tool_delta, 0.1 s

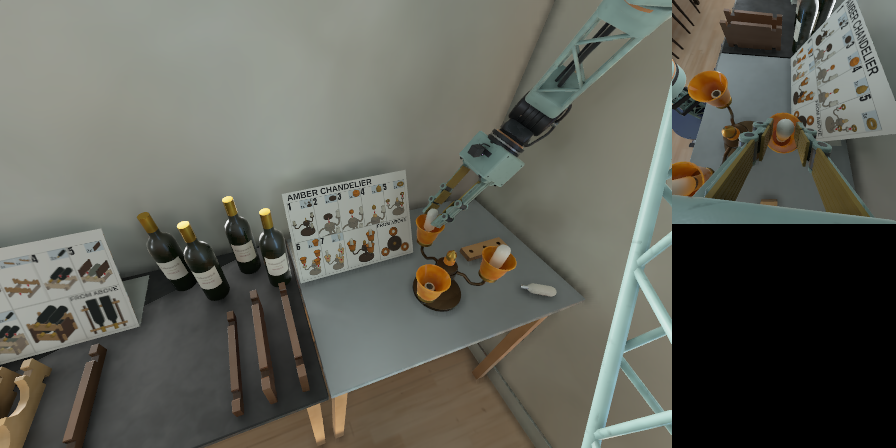R 296 547 613, -51 86 -10, -22 -1 98, 43. Base. Camera 780, 0 69 72, 100 0 0

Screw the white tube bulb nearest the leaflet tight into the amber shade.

R505501502513469471500 B500500500
